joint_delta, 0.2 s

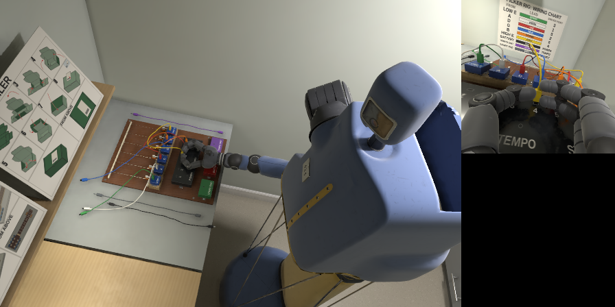R joints -32 -1 23 108 -7 6 87, 518 -490 67, 96 -24 -13, -22 -95 21, 5, tips 0 -15 159, 15 12 161, -15 13 161. Torso joints 934. Base. Camera 511 478 1557, -13 -54 -83, -99 5 12

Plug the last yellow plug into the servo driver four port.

R502496501499502498505495t500507497i500494497m500493496 B500500500
